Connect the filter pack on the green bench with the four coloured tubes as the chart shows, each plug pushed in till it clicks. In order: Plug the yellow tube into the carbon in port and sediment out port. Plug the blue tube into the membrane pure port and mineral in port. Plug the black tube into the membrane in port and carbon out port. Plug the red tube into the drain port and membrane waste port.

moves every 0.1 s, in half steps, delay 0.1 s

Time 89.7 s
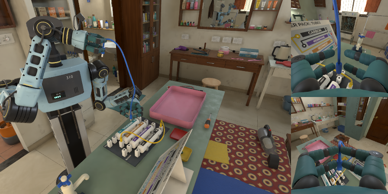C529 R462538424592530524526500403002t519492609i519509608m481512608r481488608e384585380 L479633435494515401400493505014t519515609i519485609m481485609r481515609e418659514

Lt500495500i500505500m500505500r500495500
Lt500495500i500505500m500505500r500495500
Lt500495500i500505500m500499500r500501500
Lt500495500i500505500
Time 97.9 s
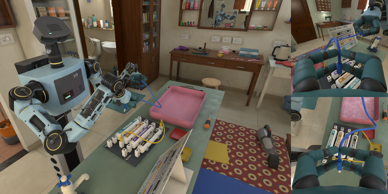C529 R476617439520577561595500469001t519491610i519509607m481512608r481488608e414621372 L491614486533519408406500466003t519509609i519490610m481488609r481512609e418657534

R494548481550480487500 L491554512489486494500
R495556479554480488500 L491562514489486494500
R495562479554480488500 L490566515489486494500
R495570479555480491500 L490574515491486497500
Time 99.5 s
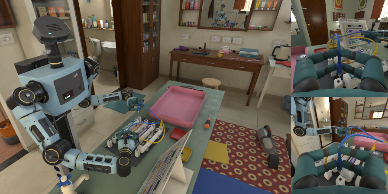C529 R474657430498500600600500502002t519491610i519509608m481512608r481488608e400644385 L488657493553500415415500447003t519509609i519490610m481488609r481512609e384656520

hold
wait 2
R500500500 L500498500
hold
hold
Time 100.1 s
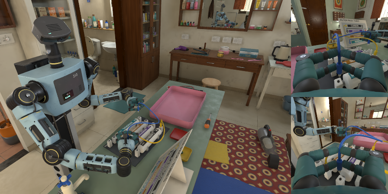C529 R475657430498500600600500502002t519491610i519509608m481512608r481488608e401644385 L488657493553500415415500447003t519509609i519490610m481488609r481512609e385656520

hold
hold
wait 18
R499512504498500499500t500508493i500490493m500489492r500511492 L503516497498500499500t500492494i500513491m500511492r500489492
R500526506t500511490i500486489m500485488r500515488 L507530492496500499500t500489491i500517486m500515488r500484488
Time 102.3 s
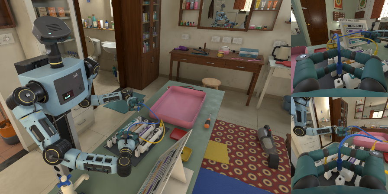C529 R475657430498500600600500502001t519491610i519509607m481512608r481488608e401644385 L488657493553500415415500447003t519509609i519490610m481488609r481512609e385656520

R500534504t500512490 L507538494i500517485m500516487r500484487
R499534502i500485489m500484488 L503536497
R497528501r500515488 L498530499
R496524500 L498524499t500489491
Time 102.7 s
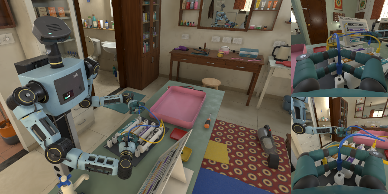C529 R475663431498500600600500502001t519491610i519509607m481511608r481488608e403644386 L489664492553498415415499447003t519509609i519490609m481488609r481511609e386657519

R496522500 L497520501
R497520501498500499500 L497520501
R498520499 L497522501
R498520499 L498522499
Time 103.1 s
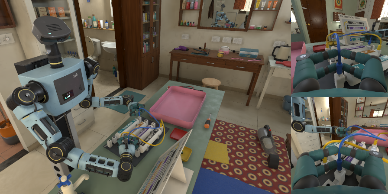C529 R475667431498501600600500502001t519491610i519508607m481511608r481488608e404643387 L489667492553498415415499447003t519509609i519490609m481488609r481512609e387657519

R498522499 L498522499
R499520502 L500520500
R499520502 L499520502
R500520500 L499520502
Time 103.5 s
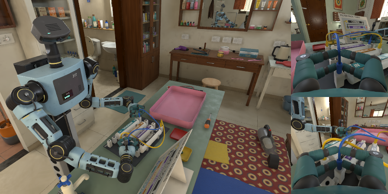C529 R475670431498501600600499502001t519491610i519508607m481511608r481488608e406642388 L489670492553498415415500447003t519509609i519490609m481488609r481511609e388657519

R500514500m500485487 L499514502
hold
hold
hold
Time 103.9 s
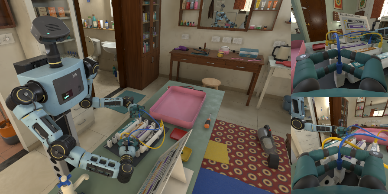C529 R475670431498502600600499502001t519491610i519508607m481511608r481488608e407641388 L489670492553499415415500447003t519509609i519490609m481488609r481511609e388657519

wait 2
R498504499 L499504502
R498498499 L499498502
R498496499 L499496502
Ri500486489
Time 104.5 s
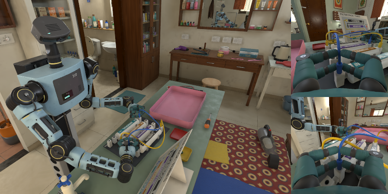C529 R475670431498502600600500502001t519491610i519508607m481511608r481488608e405643388 L489670492553499415415499447003t519509609i519490609m481488609r481512609e387657519

Rt500506493i500491493m500490492r500510492 Lt500494494i500511490m500511491r500489491
R498500499t500497497i500502499m500500498r500500498 L497500503t500504498i500500497m500500497r500500497
Rt500490500i500511502m500508501r500493501 Lt500510500i500491500m500493500r500507500
Rt500489500i500513503m500509501r500492501 Lt500511501i500489500m500491500r500508500
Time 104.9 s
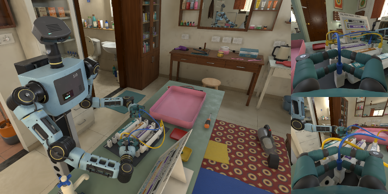C529 R475670431498501600600500502004t519489608i519509606m481512608r481486608e405643388 L489670492554499416416499447005t519511607i519490608m481487608r481513608e387657519

Ri500512503m500509501r500493501 L497500501i500490501m500492501r500508501
Rt500497500i500505501m500504500r500496500 Li500495501m500496501r500504501
R497500501i500501500m500501500r500499500 Lr500501500
hold
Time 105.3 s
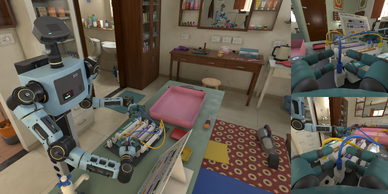C529 R475670431498501600600500502025t519480609i519521609m481521609r481479609e405642388 L489670492553499416416499447025t519521609i519480609m481479609r481521609e387657519

Lt500499500m500501500
hold
hold
hold
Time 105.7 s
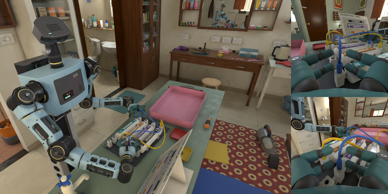C529 R475670431498501600600500502025t519480609i519521609m481520609r481480609e405642388 L489670492553499415415499447024t519520609i519480609m481480609r481520609e387657519

hold
R499488480 L487488517
R498474461 L477474534
R499456446 L469452548
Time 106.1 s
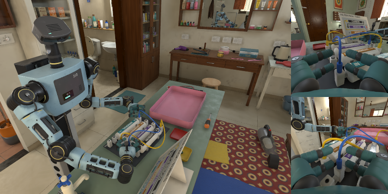C529 R475667427498501600600500502025t519480609i519521609m481520609r481480609e405642387 L487667496554499416416499446024t519520609i519480609m481480609r481520609e386656520

R501442447 L470430553
R503424469500500500500 L486406550507504503500
R504412495 L505390544518512509500
R504412517497502501500 L521400542530520516500
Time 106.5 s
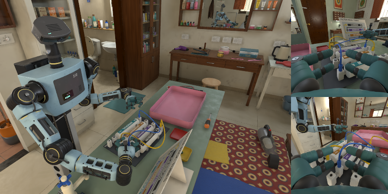C529 R476656422498502600600500502025t519480609i519521609m481520609r481480609e403641382 L485654503551504414414500449024t519520609i519480609m481480609r481520609e384655528

R505420526496502500500 L528422545539526521500
R508432529496504500500e495500492 L531450548545530521500
R508442529 L530468550548532520500
R508450529498504499500 L530484552551532517500
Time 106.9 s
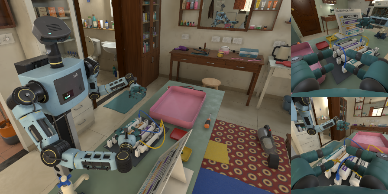C529 R478643427500505600600500500025t519480609i519521609m481520609r481480609e401642381 L490644511533533412406500465024t519520609i519480609m481480609r481520609e401652551

R507454528498504499500 L529496554552534515500
R508458529498504499500 L530508558551536513500
R508462531498504499500 L529516560552538509500
R508466531498506499500 L528522562551540506500
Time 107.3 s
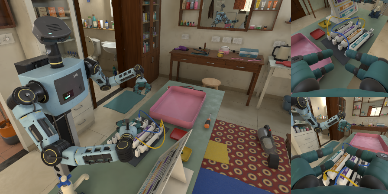C529 R480636432502507600600500498025t519480609i519521609m481520609r481480609e402642381 L496646521511561421401500487024t519520609i519480609m481480609r481520609e418640566

R508470531498506499500 L526526561551540502500e573406557
R508472529498506499500 L524530560548542499500e563406549
R509474527498506499500 L523534560546542496500
R507476526500508500500 L522538562543544493500
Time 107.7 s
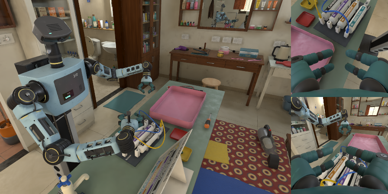C529 R482631437506509599600500494025t519480609i519521609m481520609r481480609e403641383 L500652533492581442401500513024t519520609i519480609m481480609r481520609e430625574

R507478526500508500500 L522540562542546490500
R507478526500510500500 L522542562542548486500
R507480526498510499500 L521542563540550483500
R507482526498510499500 L520542561537550482500
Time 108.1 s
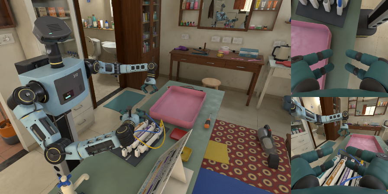C529 R484627442511510599599500489025t519480609i519521609m481520609r481480609e404642384 L505660544485593467409500541024t519520609i519480609m481480609r481520609e437616576

R505484526500512500500 L519542558533552480500
R506484524500512500500 L518540554529554479500
R505486521500514500500 L517536551527554478500
R504486517498514499500 L514530544523550479500
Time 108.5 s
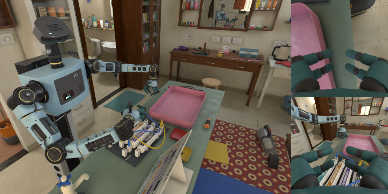C529 R486625447518510598598500482025t519480609i519521609m481520609r481480609e403643385 L509667555490599488427500568024t519520609i519480609m481480609r481520609e439613576

R504488512500514500500 L509524533518546479500
R502490507500512500500 L504514523513536481500
R500492504 L503506514509528486500
R497496501501504498500
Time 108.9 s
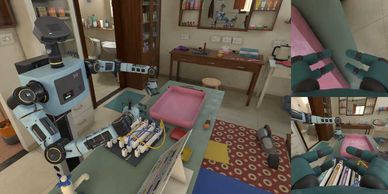C529 R487623449525511596597500475025t519480609i519521609m481520609r481480609e402644385 L511671561499600499445500584024t519520609i519480609m481480609r481520609e436611578

L499500502
hold
R498498499
hold
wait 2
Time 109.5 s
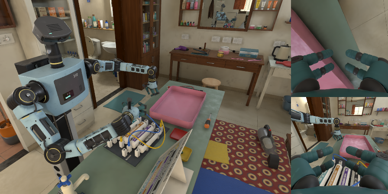C529 R487623449526510596597500474025t519480609i519521609m481520609r481480609e402644385 L511671561500600500448500585024t519520609i519480609m481480609r481520609e436610578

L494498498
R494500498
L494498498
hold
hold
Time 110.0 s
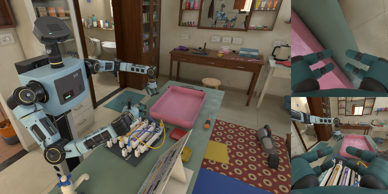C529 R487623449526510596597500474025t519480609i519521609m481520609r481480609e401644385 L511671561500600500448500585024t519520609i519480609m481480609r481520609e436610578

hold
B500501500
B498504498
R498498499 B496508495
B495512492
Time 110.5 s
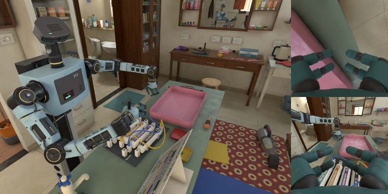C529 R486623450527510596596500473025t519480609i519521609m481520609r481480609e401644387 L511671562500600500448500586024t519520609i519480609m481480609r481520609e437610580

B493517489
B491521486
B490525484
L496498500 B488529482
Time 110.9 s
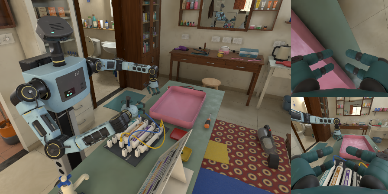C529 R485623454530510595595500469025t519480609i519521609m481520609r481480609e397644395 L515671566500600500452500587024t519520609i519480609m481480609r481520609e441610586

B486533479
B485537477
B484541475
B483544472
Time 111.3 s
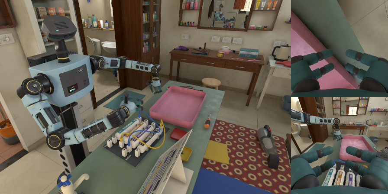C529 R484623464537510592593500463025t519480609i519521609m481520609r481480609e392644411 L521671573500600500458500591024t519520609i519480609m481480609r481520609e448610599

B481547470
B480550468
B479553467
B478555465
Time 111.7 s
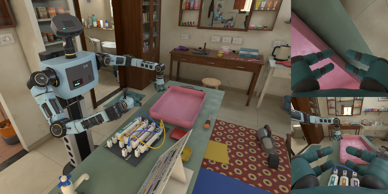C529 R483623476546510588589500454025t519480609i519521609m481520609r481480609e386644432 L530671581500600500467500594024t519520609i519480609m481480609r481520609e460610614

B477558463
B477560462
B476562461
B475564460
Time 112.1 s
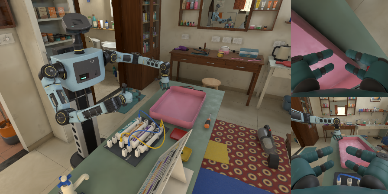C529 R483623491556510583583500444025t519480609i519521609m481520609r481480609e382644458 L542671590500600500478500597024t519520609i519480609m481480609r481520609e477610630

B474565459
B474566458
B474567458
B474568458
